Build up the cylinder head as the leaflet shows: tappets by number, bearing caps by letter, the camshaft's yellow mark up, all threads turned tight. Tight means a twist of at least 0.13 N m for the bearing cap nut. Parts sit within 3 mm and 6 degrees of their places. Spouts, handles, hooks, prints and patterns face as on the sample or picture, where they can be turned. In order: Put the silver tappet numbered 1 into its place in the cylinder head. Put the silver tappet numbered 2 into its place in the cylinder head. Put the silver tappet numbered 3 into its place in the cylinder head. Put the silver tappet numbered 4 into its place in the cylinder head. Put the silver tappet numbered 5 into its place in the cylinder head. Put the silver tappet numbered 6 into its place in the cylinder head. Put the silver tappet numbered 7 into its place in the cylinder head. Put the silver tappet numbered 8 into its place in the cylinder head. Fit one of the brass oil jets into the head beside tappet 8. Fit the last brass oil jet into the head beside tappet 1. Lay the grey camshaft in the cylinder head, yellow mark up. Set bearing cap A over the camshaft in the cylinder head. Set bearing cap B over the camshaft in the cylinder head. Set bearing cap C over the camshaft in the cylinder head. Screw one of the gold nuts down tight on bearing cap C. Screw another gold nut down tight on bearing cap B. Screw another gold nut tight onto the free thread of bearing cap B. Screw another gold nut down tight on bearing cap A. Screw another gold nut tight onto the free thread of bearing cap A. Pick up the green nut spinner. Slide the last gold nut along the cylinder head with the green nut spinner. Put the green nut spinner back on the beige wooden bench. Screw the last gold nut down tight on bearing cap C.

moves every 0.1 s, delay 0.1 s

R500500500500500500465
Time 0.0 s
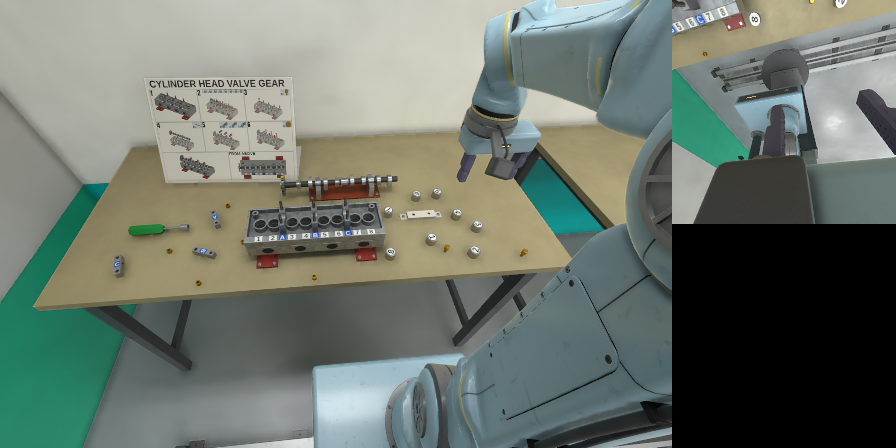C550 R554583346500600500599500510072e544515266

R503506503500501500500
R509515507500502500500
R515525512500504500500
R520534516500506500500
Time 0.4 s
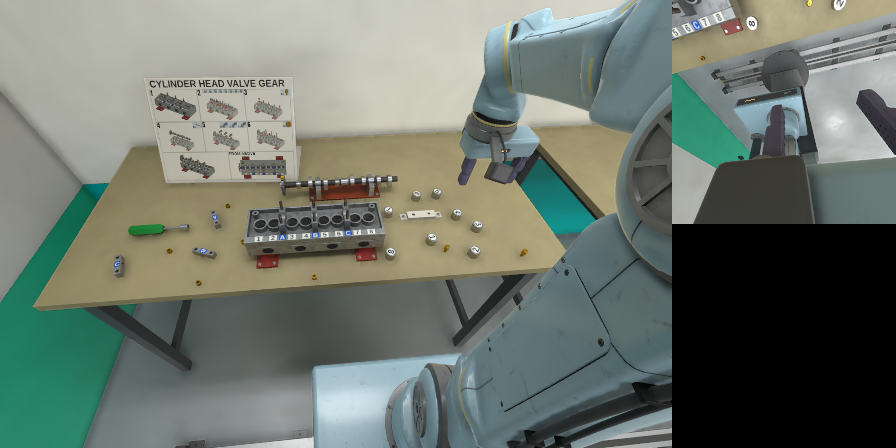C550 R557588348500600500600500508072e544515269

R523539518500506500500
R525541519500507500500
R525541519500507500500
R525541519501507500500
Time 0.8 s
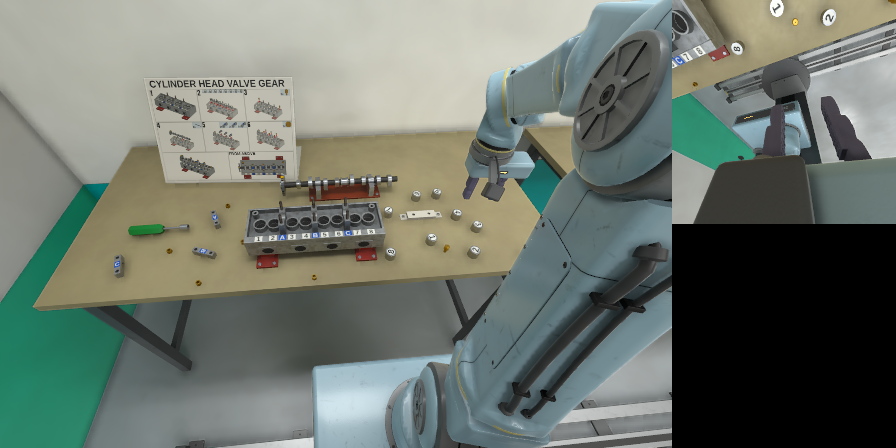C550 R567605356500600499600500498037e547517284

R525542519501507499500
R525541519500507499500
R524540519500507500500
R524541519501506500500
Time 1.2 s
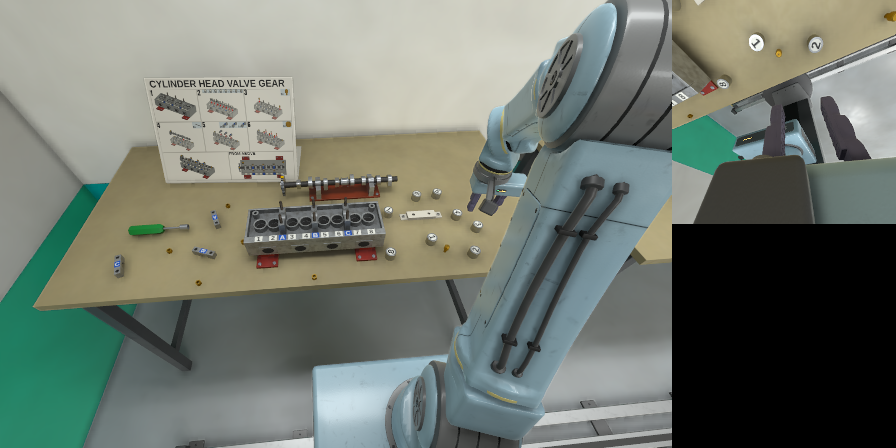C550 R578623365500600499599500487037e552523302

R525541519501506499500
R524541519500507500500
R524540519500507500500
R523539518500506500500
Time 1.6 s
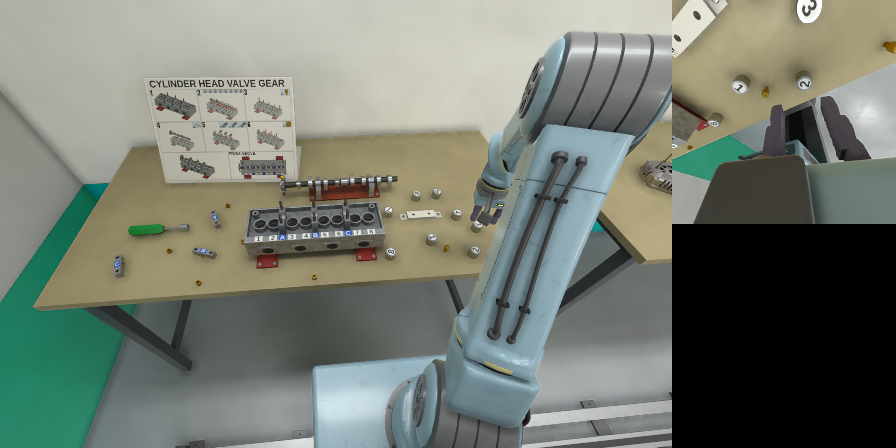C550 R588642373500600499597500477037e560533319

R518533514501505500500
R511526509501503499500
R505516504
hold
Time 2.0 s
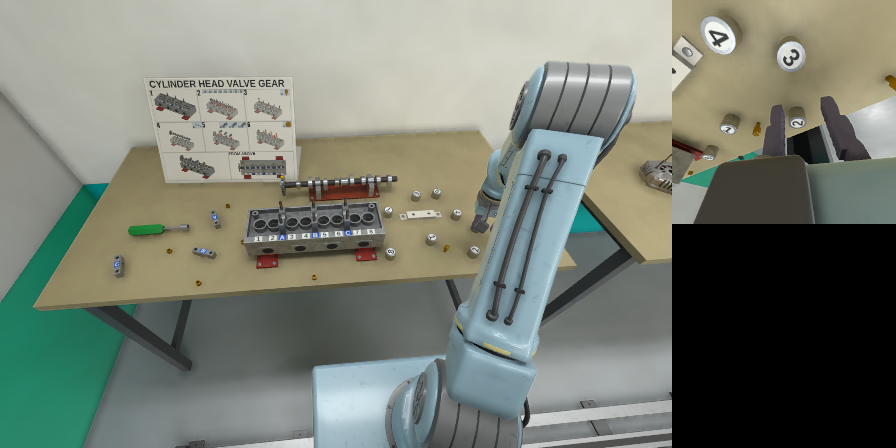C550 R595655379500600500596500472037e567543331

R500501500
hold
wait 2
B500501500
B500510500
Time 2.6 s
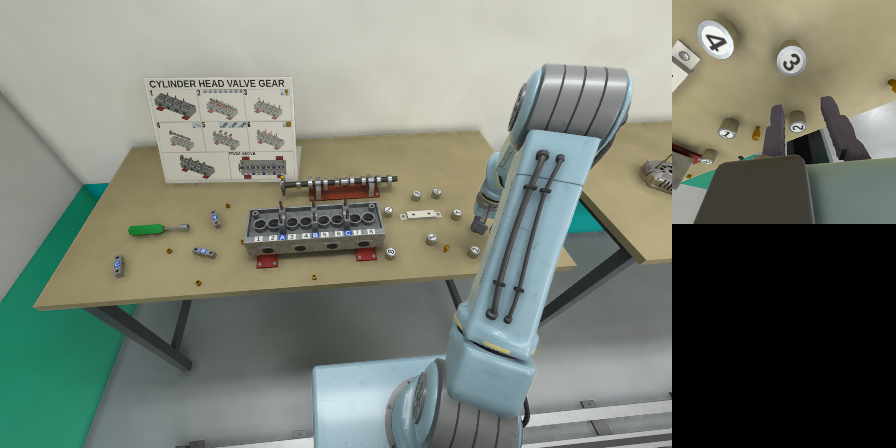C550 R595656379500600500596500472037e567544332

B500524500
B500539500
B500549500
B500551500
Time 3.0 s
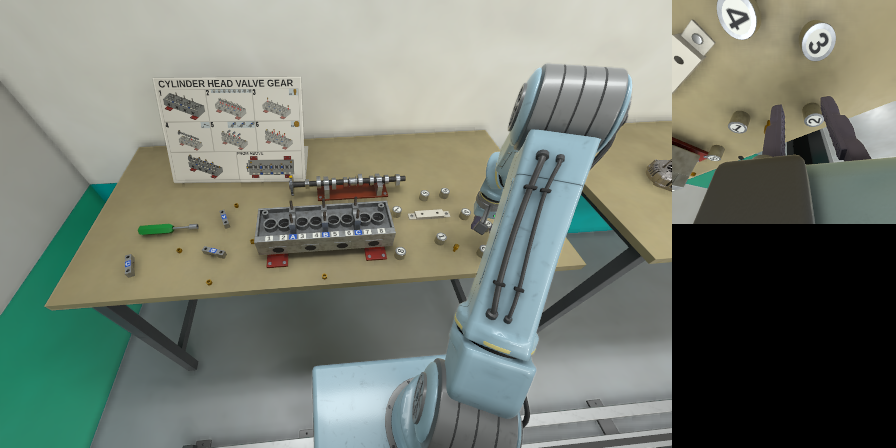C550 R595656379500600500596500472037e567544331

B500548500
B500540501
B500526501
B500510500
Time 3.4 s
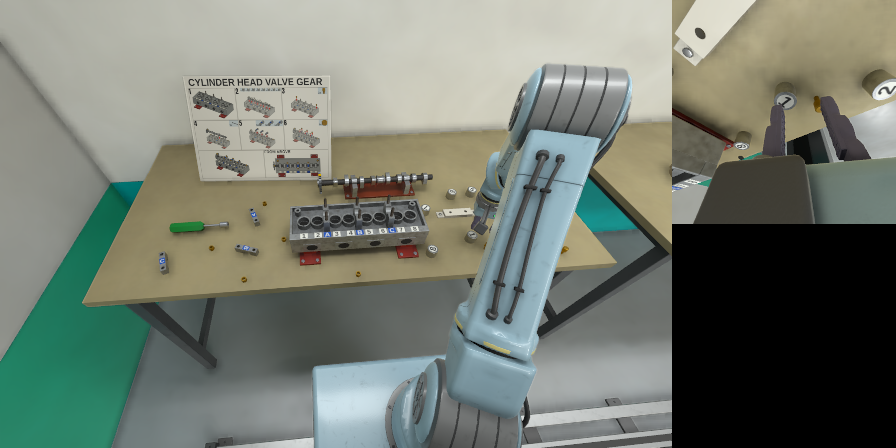C550 R595656379501600500596500472037e568544332

hold
hold
hold
hold
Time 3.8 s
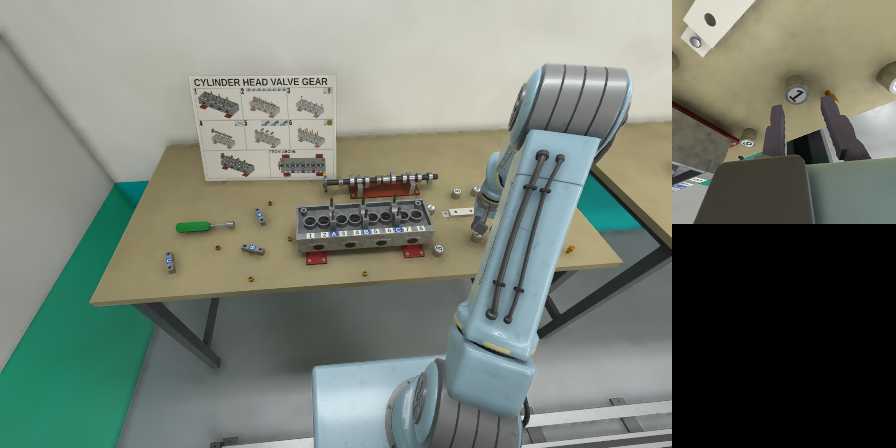C550 R595656379500600500596500472037e567544332

hold
R500507500
R500514501
R500516501
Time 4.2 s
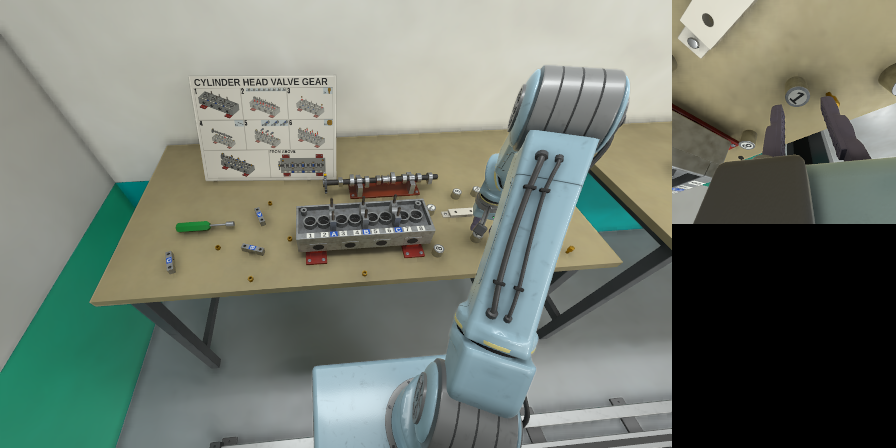C550 R595658379500600500596500472037e567545332

R500513500
R501508499
R502503500500500500484
R502501499
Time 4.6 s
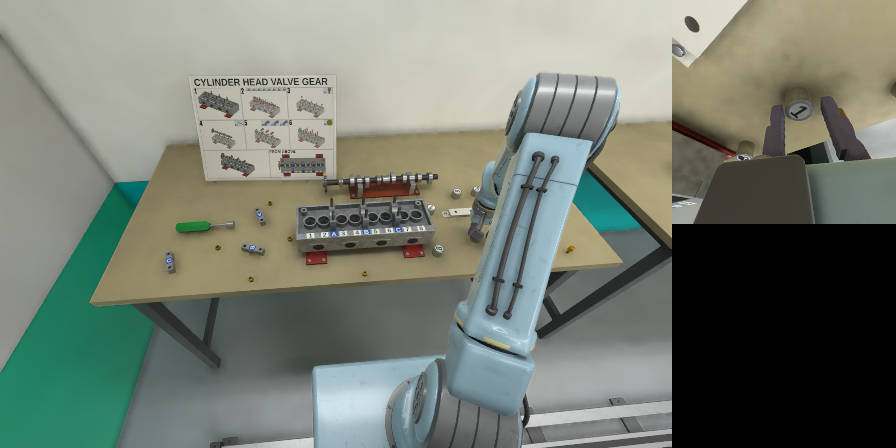C550 R595663379500600500596500472037e569548335

hold
hold
R501500500
hold
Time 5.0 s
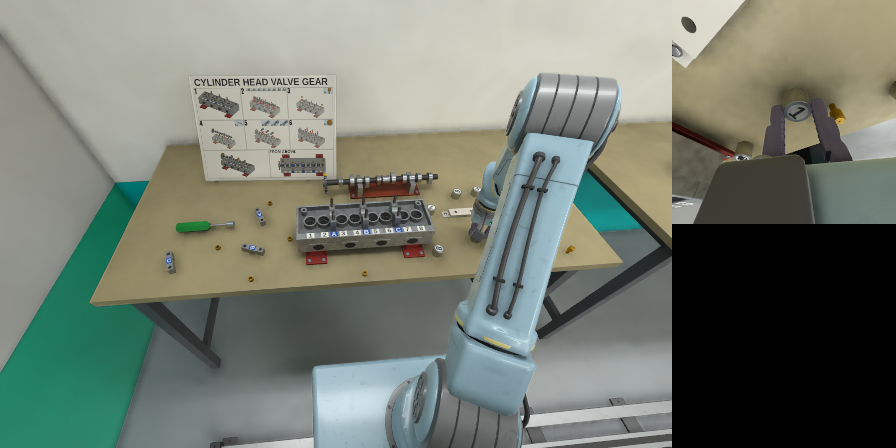C550 R596663379500600500596500472027e569548335

R500500500500500500490
R500499500
R500489500
R500476500
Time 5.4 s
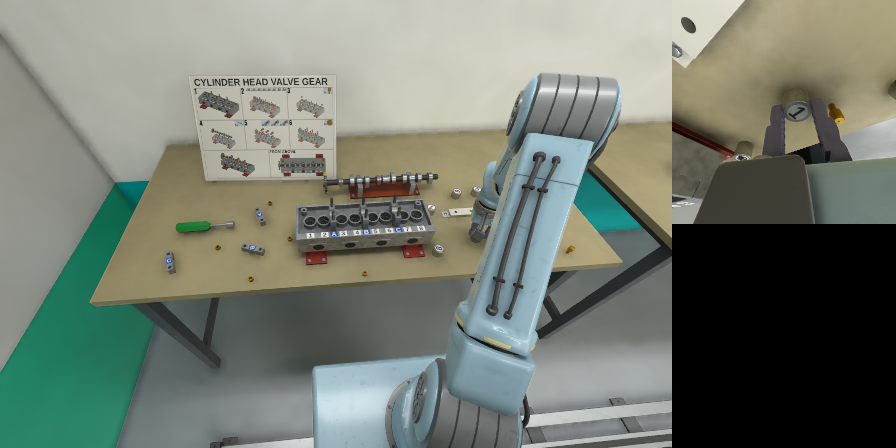C550 R596663379500600500596500472027e569548335

R499461500
R497453500500499500500
R488452500500495501500
R477456500499492501500
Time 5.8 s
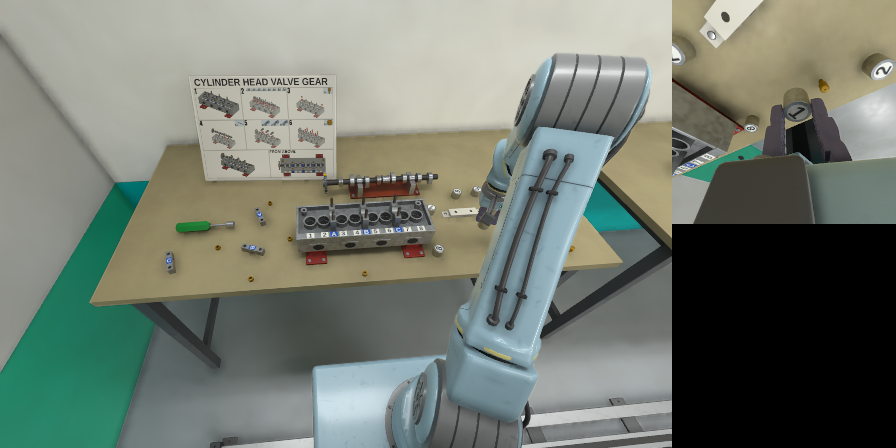C550 R595645379500600501596500473027e565540327

R464467499499488500500
R454479498500484500500
R450486498500482500500
R449489498500482500500
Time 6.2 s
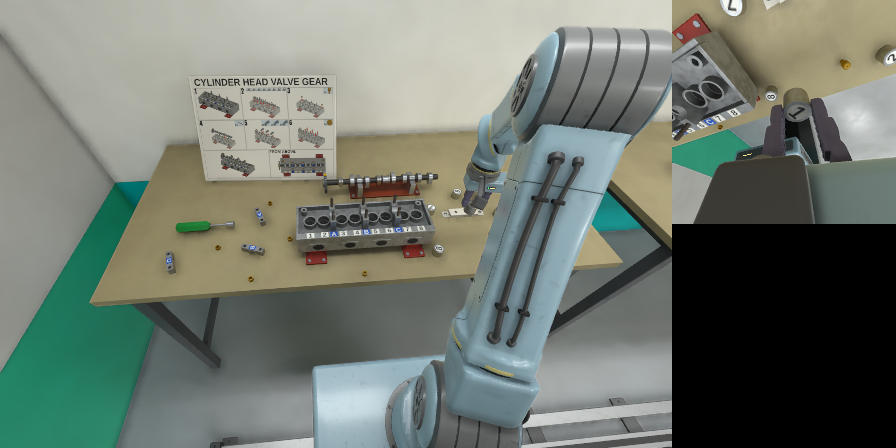C550 R578632378500600500600500494027e557532318

R449490499500482500500
R449490499500482500500
R448490498500482500500
R448490499500482500500
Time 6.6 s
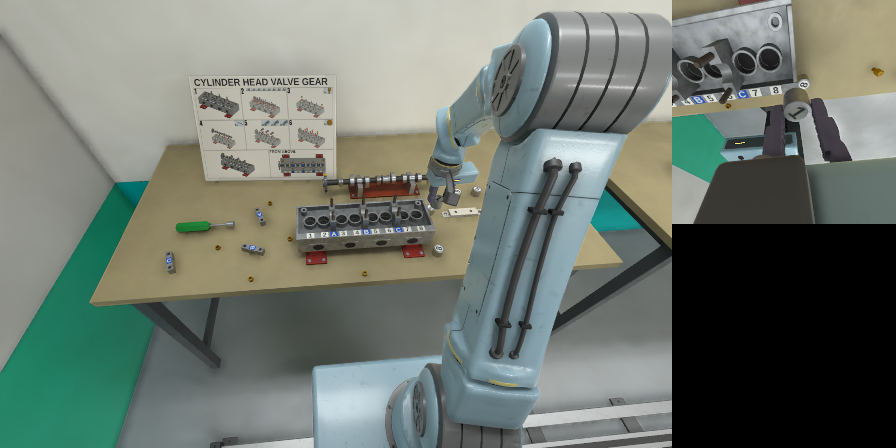C550 R555627377500600500598500521027e548527312

R449490499500482500500
R449490499500482501500
R449490498500482501500
R449491499500482500500
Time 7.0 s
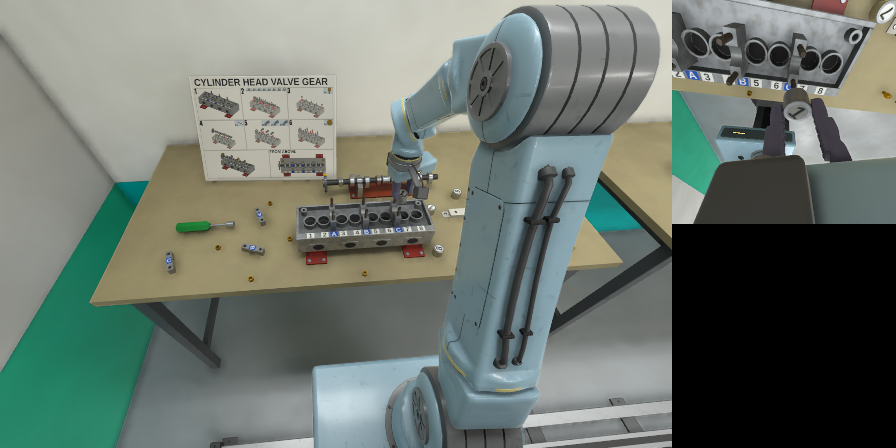C550 R532623376500600500588500548027e541526309

R449491499499482500500
R448490499500482500500
R448490498500482500500
R448490498500482500500
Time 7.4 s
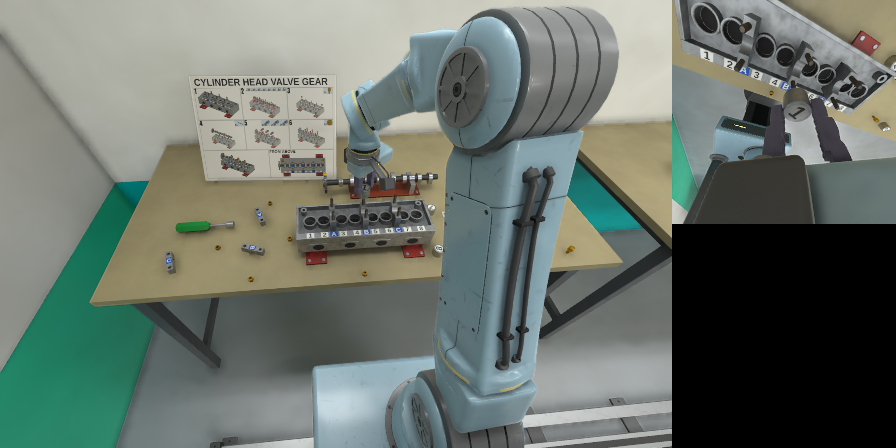C550 R509618375500600500571500570027e535526309

R449492499500482500500
R451497499500483500500
R456512499500485501500
R464529499500488501500
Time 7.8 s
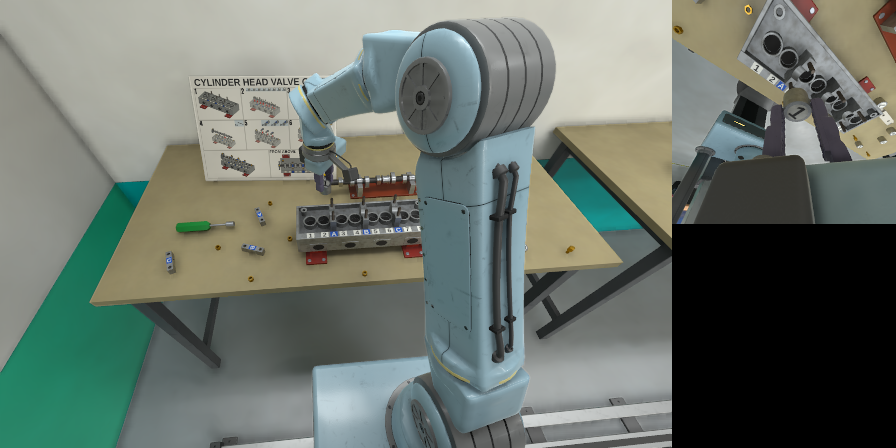C550 R487616374501600500550500586027e527528312

R479542500500493500500
R492548500500497500500
R500541500
R501529500
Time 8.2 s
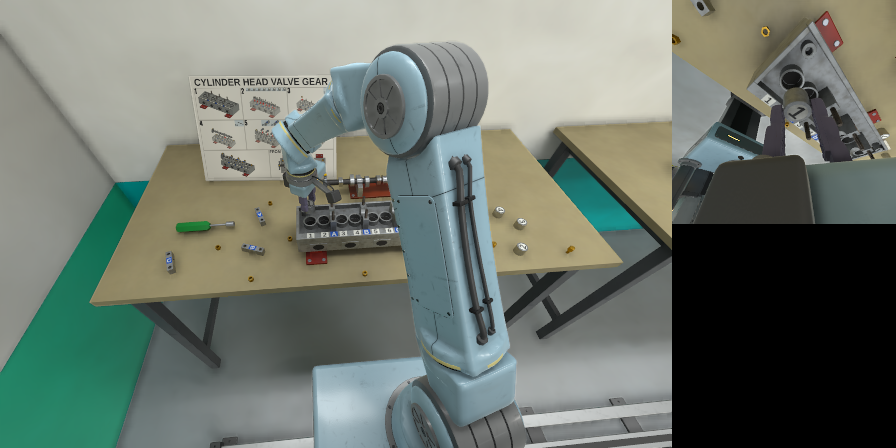C550 R479635374500600499542500591027e521535321

R501515500
R501505500
hold
hold
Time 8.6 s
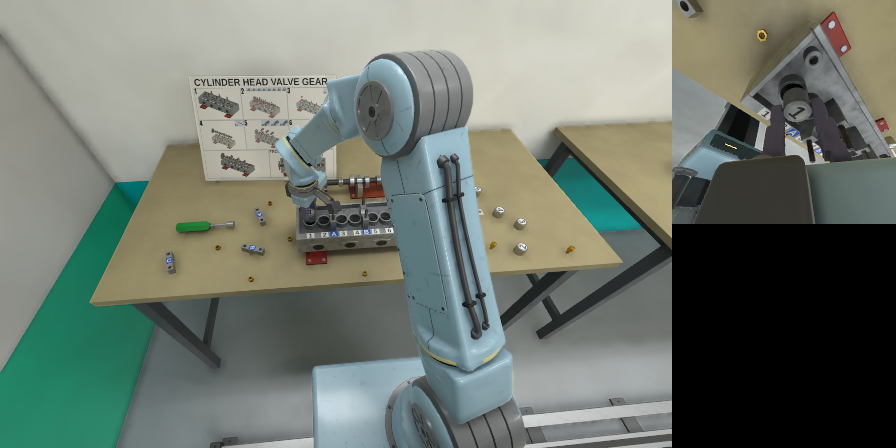C550 R479641374500600500542500591027e519538324

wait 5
R500501500
R500503499
R499504498
R499505499
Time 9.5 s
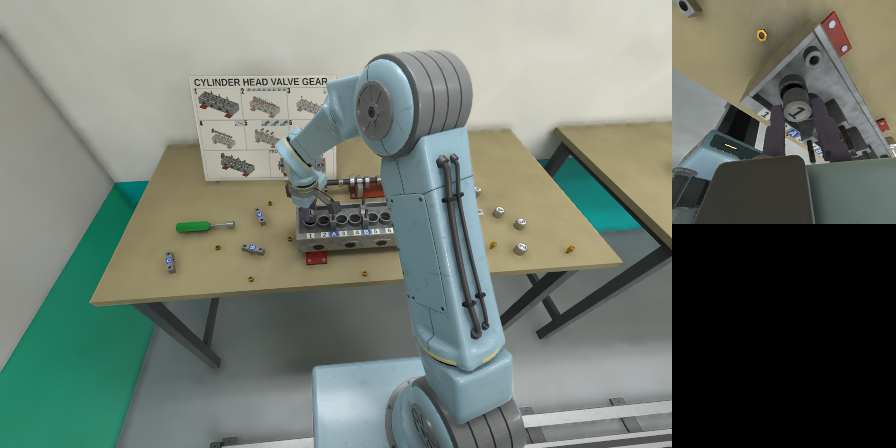C550 R479641374500600500542500591027e519538324

R499506500
R500506500
R501506500
R500505500
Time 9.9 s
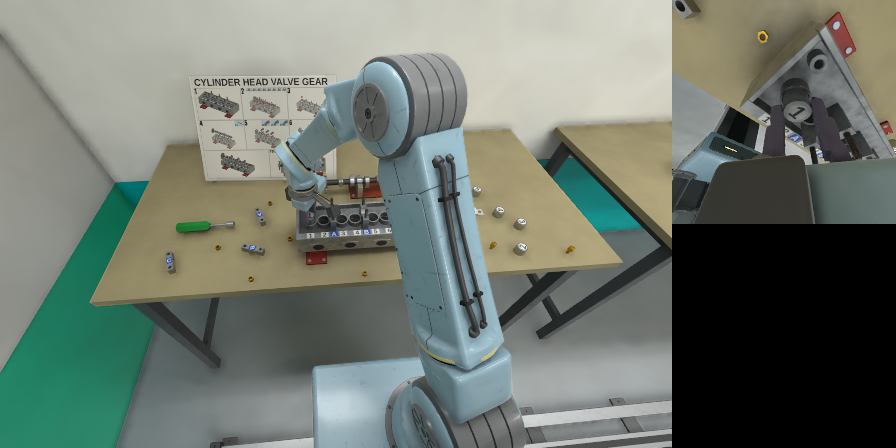C550 R479644373500600500542500591027e518539325

R500505500
R500506500
R500505500
hold
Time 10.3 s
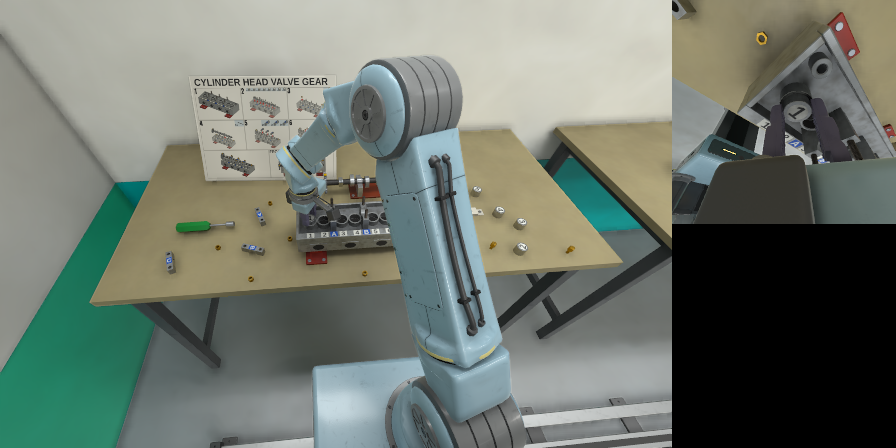C550 R479646373500600500542500591027e518541326

hold
R500501500500500500510
R500501500500500500507
hold
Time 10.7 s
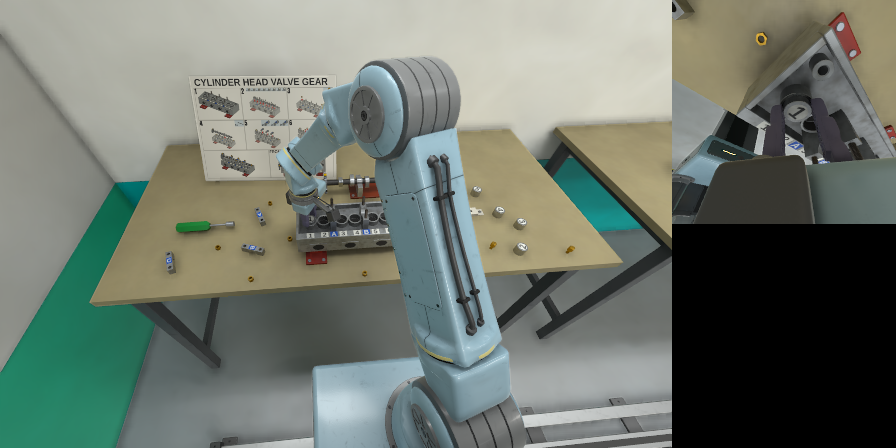C550 R479647373500600500542500591031e517541327

hold
R501498500
R500490499
R500479499
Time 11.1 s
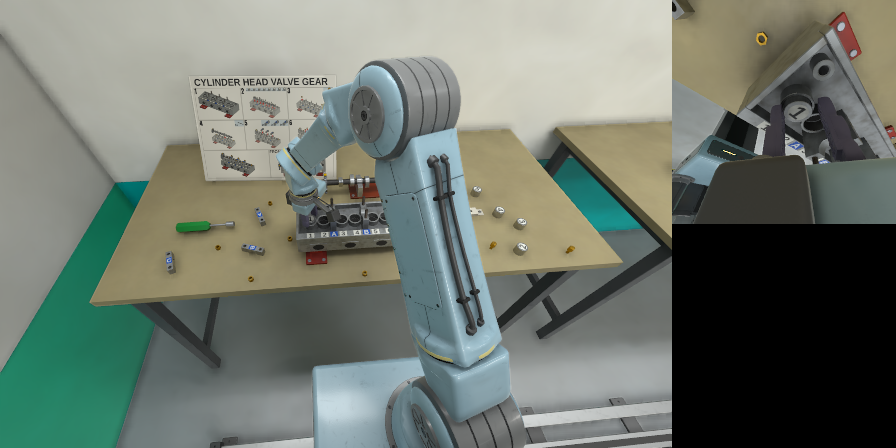C550 R479647373500600500542500591034e518541326

R500465499
R505457499500502500500
R520460499500506500500
R535470499500511500503
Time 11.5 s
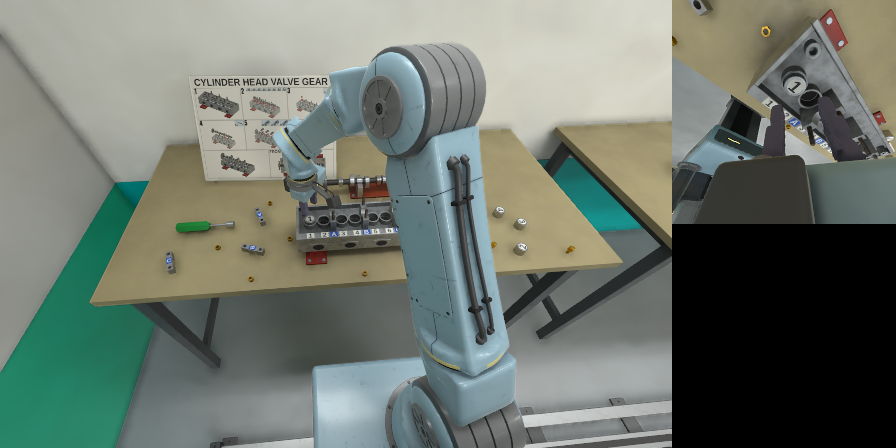C550 R480633373500600500543500590034e521535320

R546486498500514500500
R551499497499516500500
R552505498499517500500
R553506498500517500500
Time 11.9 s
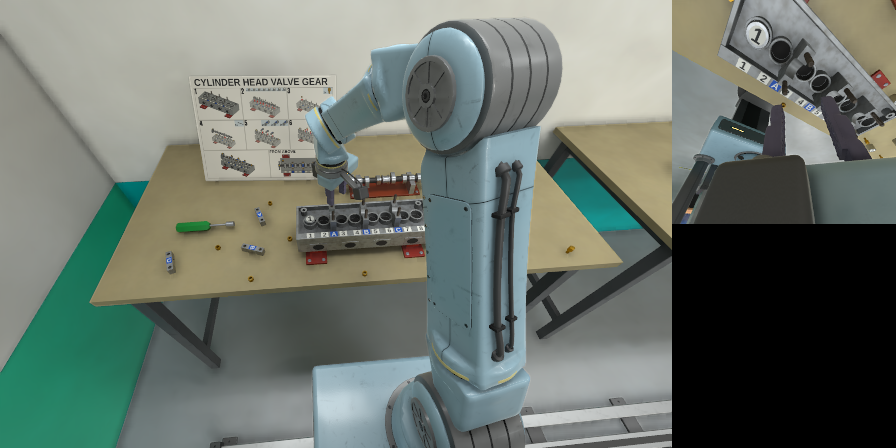C550 R499625372500600500560500580037e530528312

R554506497500517500500
R553506497500517500500
R553506498500517499500
R554506498500517499500
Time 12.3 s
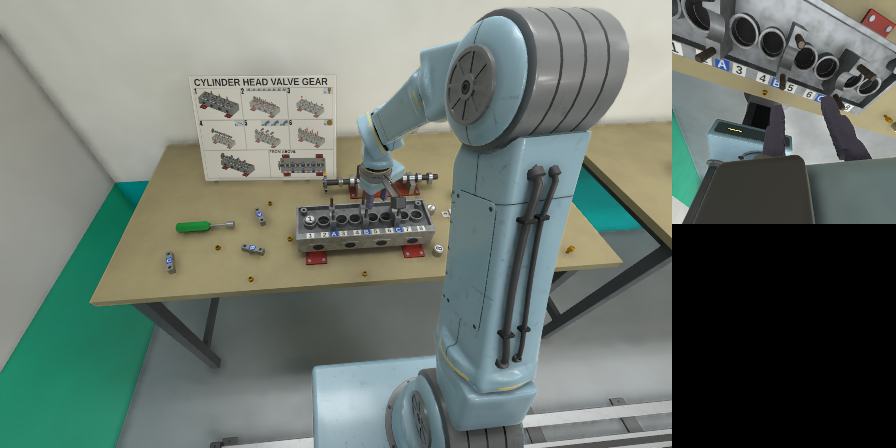C550 R522628371499600500579501561037e538526309

R553506498500517500500
R553506498500517500500
R553506498500517500500
R553507498500517500500
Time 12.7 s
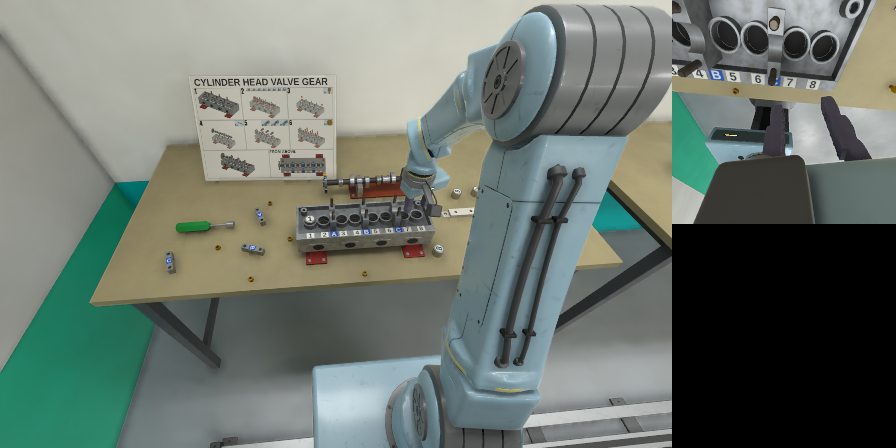C550 R546630371500600500592500539037e546526309

R554506497500517500500
R553506497500517499500
R552506498500516499500
R552506498500516500500
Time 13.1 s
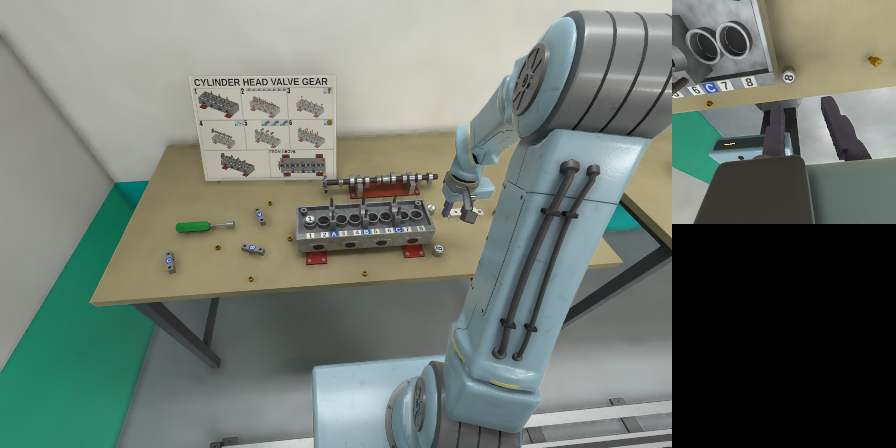C550 R570633370500600500599500513037e554527311

R553506498500517500500
R552506498500517500500
R553506498500517500500
R553506498500516499500
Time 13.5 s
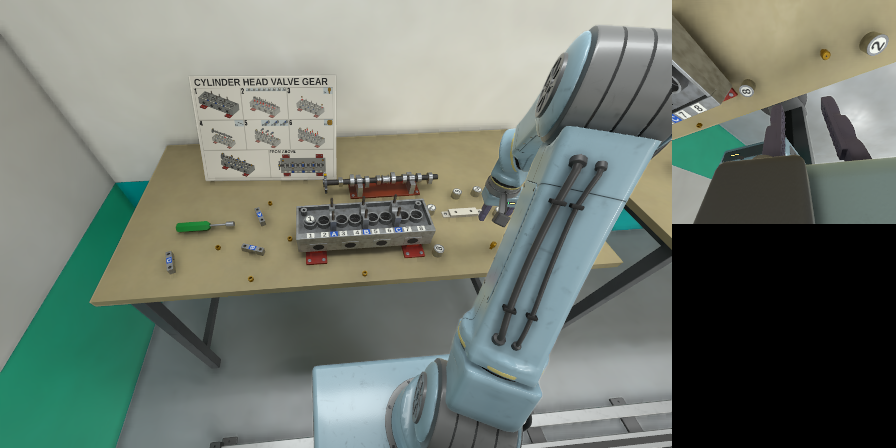C550 R593636369500600500599500487037e563531315

R553508498500517499500
R549515498500516500500
R538529498500512500500
R525538499500508500500
